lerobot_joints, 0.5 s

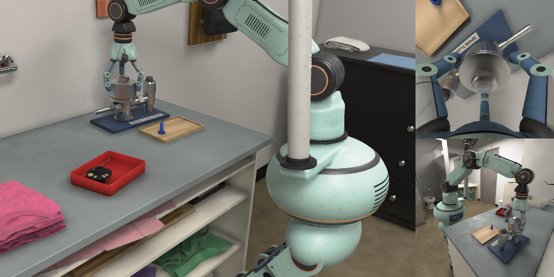R joints -10 46 58 -1 68 -11, 620 116 138, 0 0 -100, 93 36 0, 95, tips 0 -56 147, 48 28 146, -48 28 146. Torso joints 268. Base. Camera -522 1158 607, 55 -74 -39, -79 -61 7
{"j1.pos": -10.4, "j2.pos": 45.7, "j3.pos": 58.1, "j4.pos": -1.3, "j5.pos": 68.3, "j6.pos": -10.6, "grip.pos": 67, "thumb_x.pos": 0.0, "thumb_y.pos": -55.8, "thumb_z.pos": 146.7, "index_x.pos": 47.6, "index_y.pos": 27.5, "index_z.pos": 146.3, "middle_x.pos": -47.7, "middle_y.pos": 27.6, "middle_z.pos": 146.4, "t1.pos": 268.2, "forward.pos": 0.0, "left.pos": 0.0, "turn_left.pos": 0.0}

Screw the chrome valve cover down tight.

{"j1.pos": -10.4, "j2.pos": 45.9, "j3.pos": 57.6, "j4.pos": -1.2, "j5.pos": 68.8, "j6.pos": -73.7, "grip.pos": 67, "thumb_x.pos": 0.0, "thumb_y.pos": -55.6, "thumb_z.pos": 146.7, "index_x.pos": 48.1, "index_y.pos": 27.0, "index_z.pos": 146.3, "middle_x.pos": -48.0, "middle_y.pos": 27.0, "middle_z.pos": 146.4, "t1.pos": 268.2, "forward.pos": -0.1, "left.pos": 0.0, "turn_left.pos": 0.0}
